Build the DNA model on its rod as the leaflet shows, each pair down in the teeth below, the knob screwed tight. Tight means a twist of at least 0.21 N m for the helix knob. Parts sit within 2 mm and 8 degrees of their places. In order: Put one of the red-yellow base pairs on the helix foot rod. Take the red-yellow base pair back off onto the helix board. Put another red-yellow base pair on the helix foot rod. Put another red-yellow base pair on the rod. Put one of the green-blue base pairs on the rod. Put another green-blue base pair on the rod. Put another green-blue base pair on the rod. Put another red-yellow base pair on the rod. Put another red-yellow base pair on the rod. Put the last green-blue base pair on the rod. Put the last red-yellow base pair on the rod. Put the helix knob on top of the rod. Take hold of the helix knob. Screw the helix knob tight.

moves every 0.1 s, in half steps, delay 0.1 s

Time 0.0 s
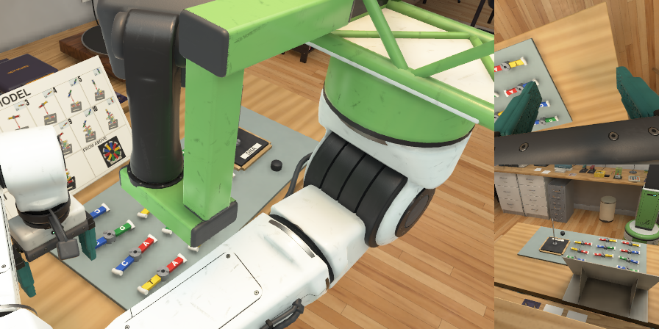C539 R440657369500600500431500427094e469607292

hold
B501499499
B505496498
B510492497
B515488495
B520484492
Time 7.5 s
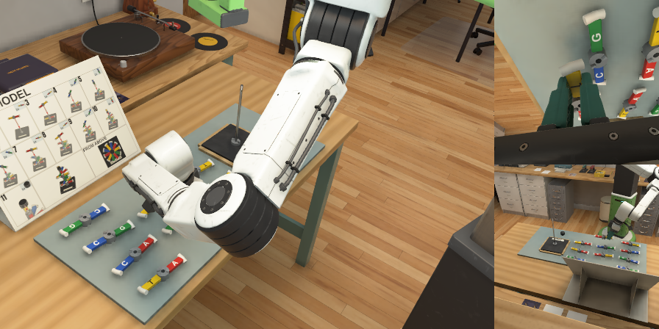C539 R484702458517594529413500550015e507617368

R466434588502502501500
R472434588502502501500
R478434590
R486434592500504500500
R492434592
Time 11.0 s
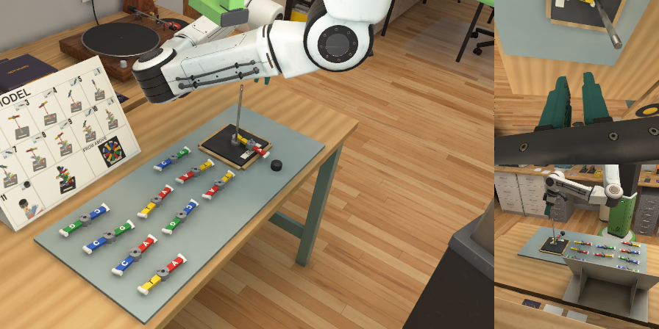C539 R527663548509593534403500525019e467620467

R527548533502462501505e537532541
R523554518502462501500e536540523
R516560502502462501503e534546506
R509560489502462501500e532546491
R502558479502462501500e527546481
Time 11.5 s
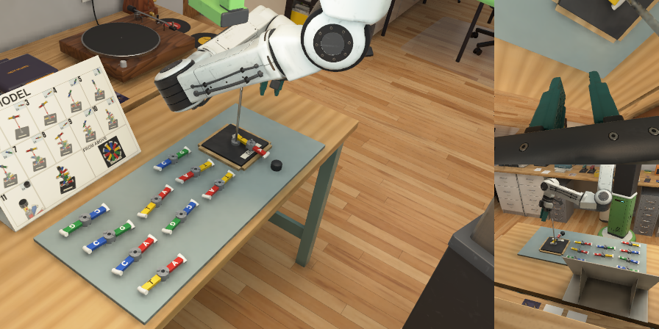C539 R534678555495593536401500486032e477630476

R500554470502462501500e526544474
R499550467502462501500
R496548464502462501500
R495546461502462501500
R493544460502462501500
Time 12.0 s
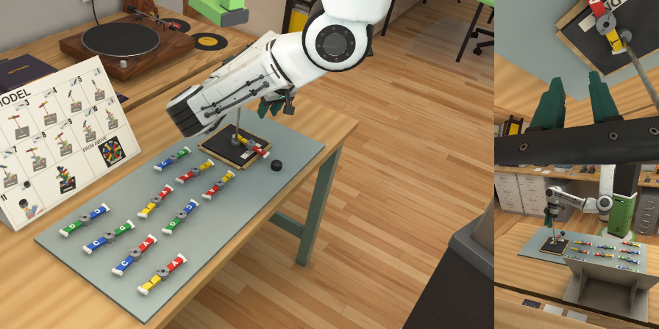C539 R533692547482592534412500453032e484642469

R491542459499462502500
R491542459499462502500
R490540457501464503500
R489538459502474501500e509514469
R489532463500484500500
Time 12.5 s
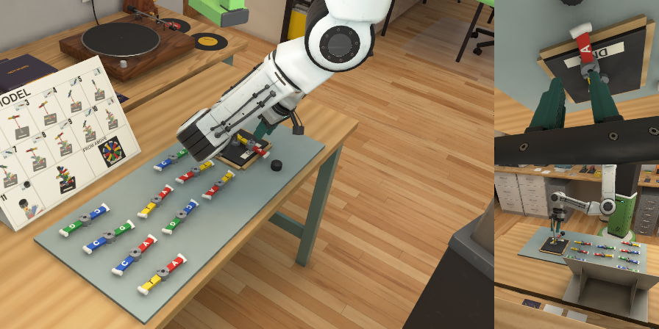C539 R530703536471592527432500427032e491650459

R492520477
hold
R501500498
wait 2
R502512501
R501526503500498500500
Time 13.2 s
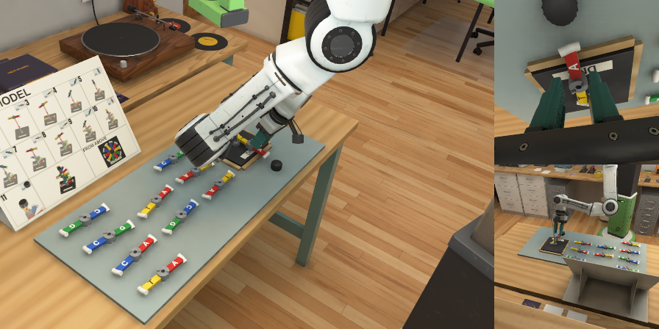C539 R529707532470592526435500424032e490651455

R502534501
R500534500500500500468
R500522500
R500508500
hold
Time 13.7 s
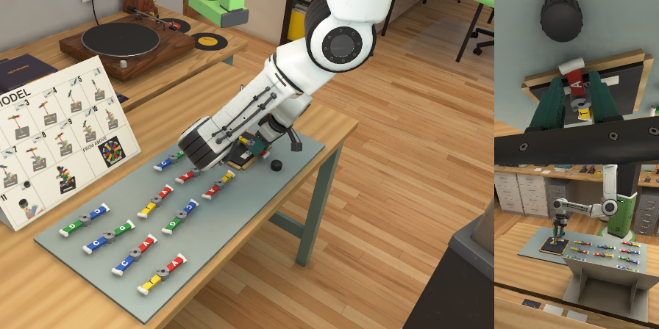C539 R529714532470592525436500423031e492652455

R500500500
hold
hold
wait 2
Re508506492
Re525518476
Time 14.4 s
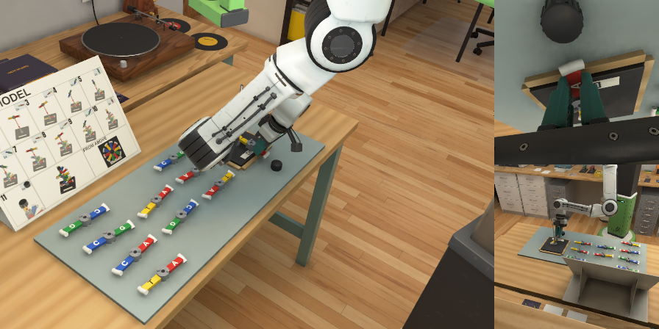C539 R529714532470592525436500423015e492652455

Re541530465
Re546532463
Re549530466
Re550528469
R501500498e549526470
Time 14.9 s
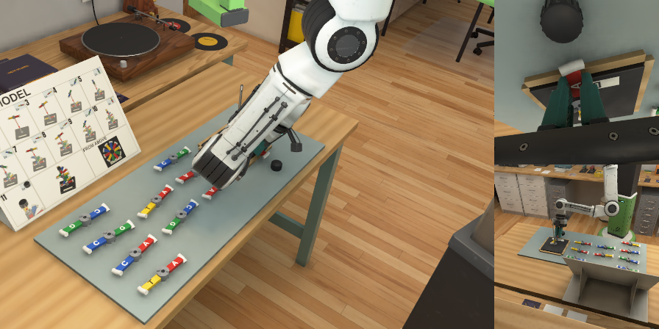C539 R529714532470592525436500423015e501659447

Re547522474
Re549520477
Re547518480
Re546516482
Re543514485
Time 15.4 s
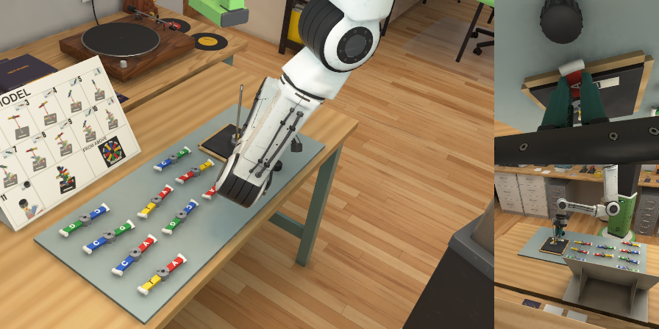C539 R529714532470592525436500423015e514665440

Re540512486
Re539510490
R502496501e534508492
R504482502500506500500e519504497
R507470499500514500500
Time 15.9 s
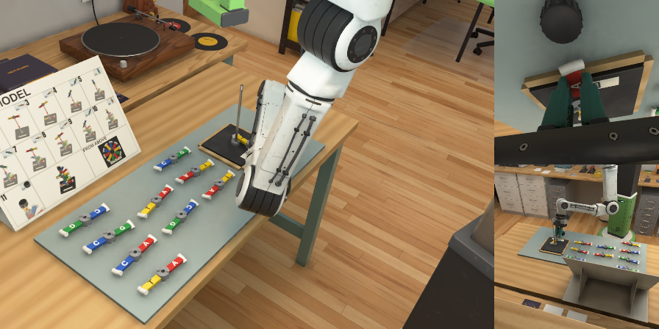C539 R529714532470592525436500423015e524668436

R514466488498524499500
R518470473496530498500
R518474457497534497500
R514480445497538497500
R493484439496538498500e434464440
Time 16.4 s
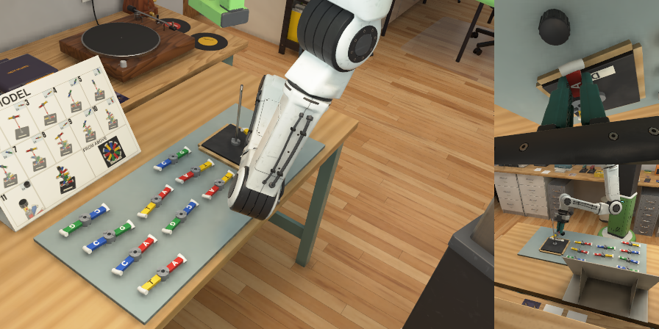C539 R532707529476592529423500437015e517665432

R468488435496536498500e430454430
R442494435497534497500e424440423
R425498436498530499500e422430422
R414498441498526499500e429424425
R411498444498524499500e438420431
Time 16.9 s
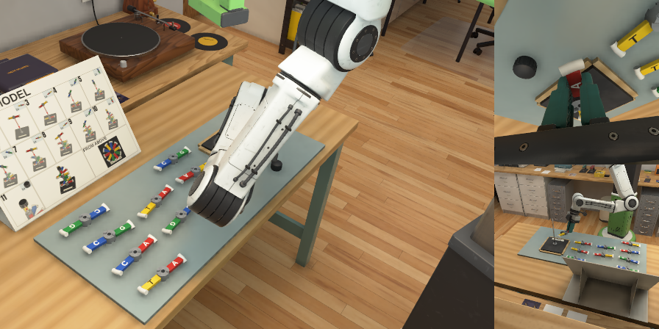C539 R523704511488594533405500467015e498652414

R406500450498524499500e456424434
R402504453498524499500e464428442
R403504458500522500500
R401504461500520500500
R399502462500518500500
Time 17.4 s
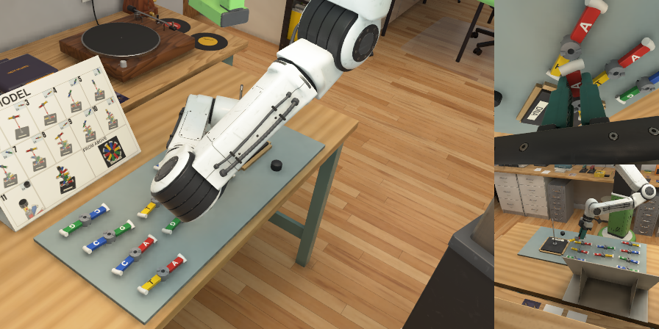C539 R501704499495594533401500487015e485632398

R398504464500516500500
R398504464503514499500
R400504465503514499500
R398504464500514500500
R400506465499514502500
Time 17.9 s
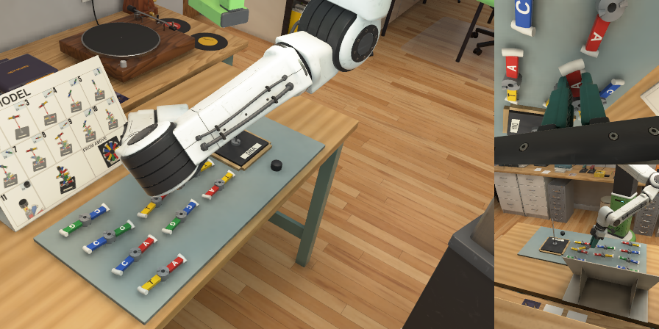C539 R474705490501594534400500502015e476614394

R400506465500514500500
R405514467500512500500
R423534472
R447552480
R472552490
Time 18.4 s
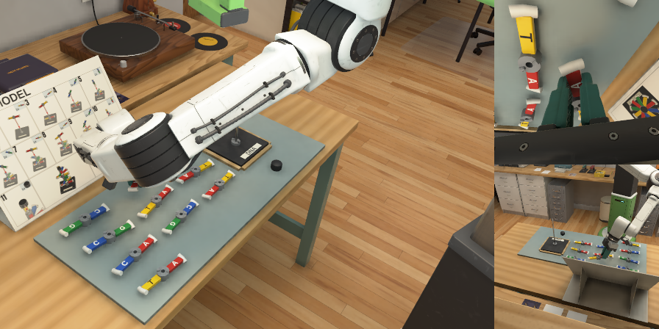C539 R448708481505594533401501514015e474613396

R493540497501500503519
R500520500
hold
hold
hold
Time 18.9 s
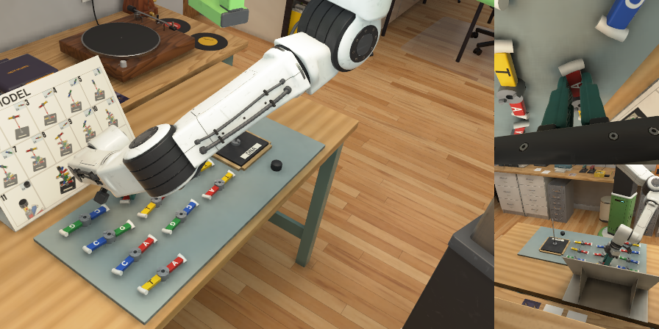C539 R443718479504594534401500514015e476620398

hold
hold
hold
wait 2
R500476500
R503452497500502500500
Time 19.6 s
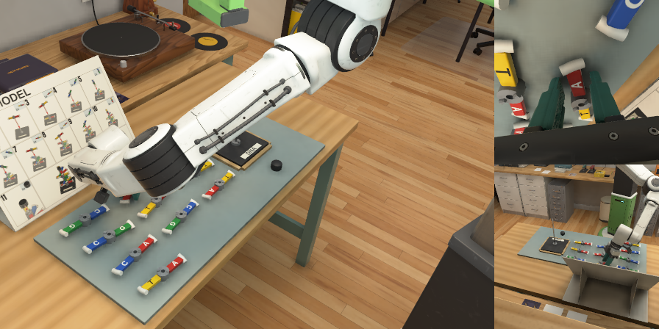C539 R443718479504594534401500514034e476620398

R522438483500514500500
R541442469500528500500e506456459
R557468456501536498500e516468457
R561502452501536498500
R554524459501528498500
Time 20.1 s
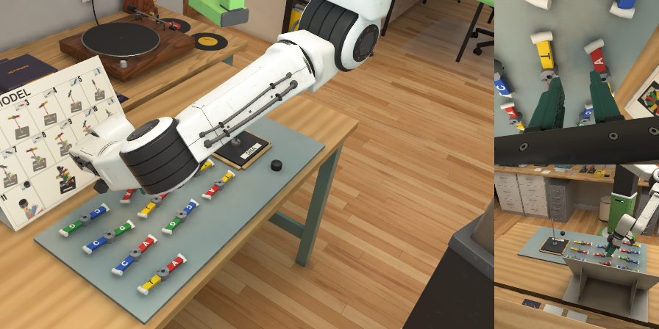C539 R452706472511594532406500533034e477610390

R537528472500520500500
R519518486
R506508496498504499500
hold
hold
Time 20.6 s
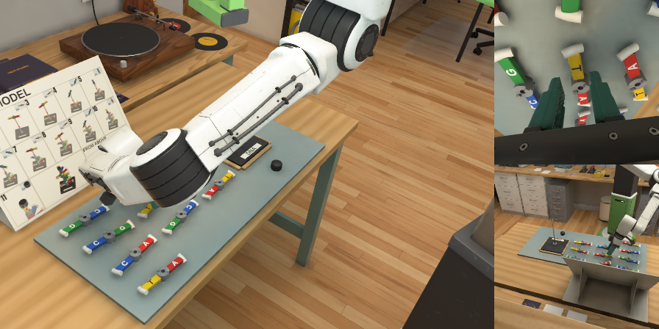C539 R458711467515594530411500545034e482613386

R498498499
R498506499
R499520502
R500530504500502500500
R500534504
